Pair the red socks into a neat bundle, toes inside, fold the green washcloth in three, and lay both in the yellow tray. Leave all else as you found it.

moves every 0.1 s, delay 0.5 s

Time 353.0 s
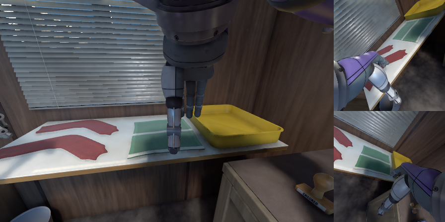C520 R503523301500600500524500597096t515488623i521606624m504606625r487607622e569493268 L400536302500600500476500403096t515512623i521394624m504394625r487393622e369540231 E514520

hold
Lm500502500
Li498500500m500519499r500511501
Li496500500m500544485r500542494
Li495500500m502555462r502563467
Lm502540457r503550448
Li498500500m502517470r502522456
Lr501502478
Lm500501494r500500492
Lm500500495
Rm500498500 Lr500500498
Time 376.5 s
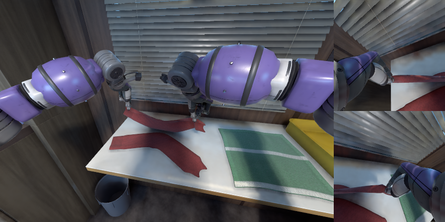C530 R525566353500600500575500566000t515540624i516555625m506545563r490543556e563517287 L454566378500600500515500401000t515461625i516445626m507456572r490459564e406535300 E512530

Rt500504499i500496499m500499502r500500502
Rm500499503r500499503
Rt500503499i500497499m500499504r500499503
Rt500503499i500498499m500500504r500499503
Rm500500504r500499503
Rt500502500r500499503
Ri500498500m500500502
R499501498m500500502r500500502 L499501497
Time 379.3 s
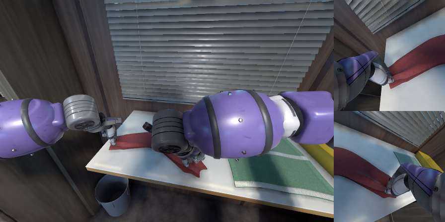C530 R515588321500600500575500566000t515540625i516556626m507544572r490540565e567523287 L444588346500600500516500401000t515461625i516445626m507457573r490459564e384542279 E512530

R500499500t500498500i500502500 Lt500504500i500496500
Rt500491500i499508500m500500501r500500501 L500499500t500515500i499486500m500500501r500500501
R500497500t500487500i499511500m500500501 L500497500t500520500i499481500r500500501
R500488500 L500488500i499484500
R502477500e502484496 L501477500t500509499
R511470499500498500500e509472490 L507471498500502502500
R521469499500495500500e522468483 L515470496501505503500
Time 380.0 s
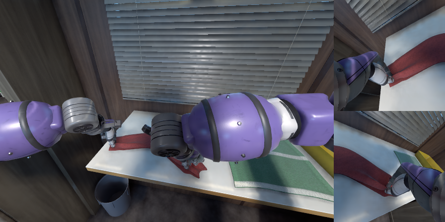C530 R514590320500600500575500566000t515539625i516556626m507544573r490540565e566524287 L444590345500600500515500401000t515461625i516445626m507457573r490459565e384542278 E512530

R535474499500492500500e535477477 L523475493501507504500
R544480499499490500500e545488472 L528482492502508504500
R550483498499488500500e551494465 L532486491502509505500
R552482498500488500500e553500460 L534486490502510505500
R554483497500487500500e552507455 L536487488502511506500
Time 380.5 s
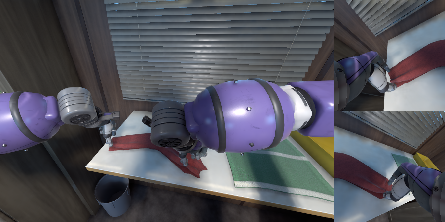C530 R516581320500600500575500566014t515527625i515567626m507544574r490540566e569518285 L445582344499600500515500401026t515481624i515425626m507457574r490459566e384540279 E512530

R556484498500487500500 L538487488502512506500
R554488498500488499500 L541491488502514507500
R550490498500488499500 L544493487503516508500
R542495498500490500500 L543497486503517509500e532492522
R536498499500492500500 L541499487504517509500
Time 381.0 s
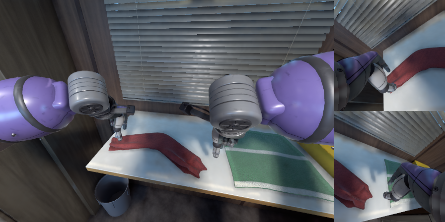C530 R538570319500600500561500579014t515526625i515567626m507544574r490540566e592511269 L459572340492600504499504400026t515482624i515425626m507457574r490459566e392538288 E512530

R534500499500492500500 L540501487504517509500
R532501499500492500500 L540503488503517508500
R531501499500493500500 L539502488503516508500
R531501498500493500500 L539502487503517508500e537494512
R531501498500493500500 L540505487503517508500e537492510
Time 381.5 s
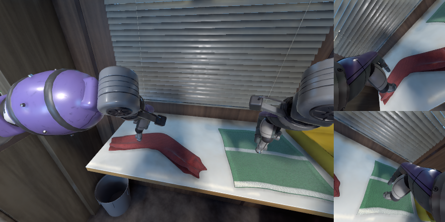C530 R564564318500600500543500590014t515526625i515567626m507544574r490540566e611517246 L479567334481597513473507404026t515482624i515425626m507457574r490459566e407535300 E512530

R530500499500493500500 L542509487503516508500
R524500500500494500500 L540514488503514507500
R519501499500496500500 L536519488502512506500
R513501499500497500500 L529521490502509504500
R509501500 L523518493502506502500
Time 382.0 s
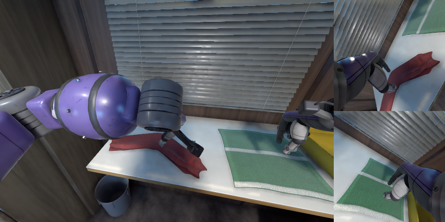C530 R581565317500600500531500595014t515526625i515567626m507544574r490540566e617524232 L499568328472592526445506417026t515482624i515425626m507457574r490459566e425533308 E512530

L514512496501503501500
hold
hold
hold
L498509501500501499500
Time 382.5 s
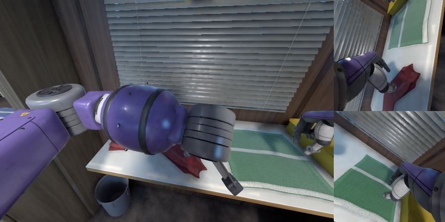C530 R593565317500600499522501598014t515526625i515567626m507544574r490540566e619527225 L518575322468587537426502432026t515482624i515425626m507457574r490459566e444533312 E512530

R500500500500499500500 L496519502501501498500
R500500500 L496523502e492511500
L498520501500501499500
L499518500500501500500
L499516500
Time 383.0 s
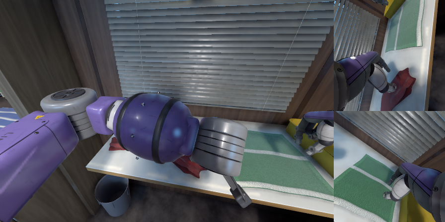C530 R594565317500600499521501598014t515526625i515567626m507544574r490540566e619527225 L522578321468586539425502434026t515482624i515425626m507457574r490459566e448535312 E512530

L500514500
L500511500
L500507500
hold
hold
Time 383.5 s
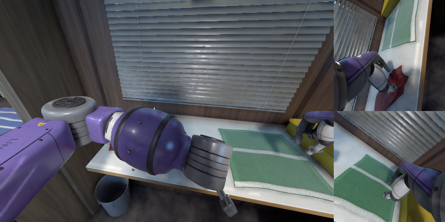C530 R594565317500600500520500598014t515526625i515567626m507544574r490540566e619527225 L521588322470587540424504436026t515482624i515425626m507457574r490459566e445541312 E512530

Lt502500501
hold
Lt502497501i500504500
Lt502495500i500507499
L500503501t502494500
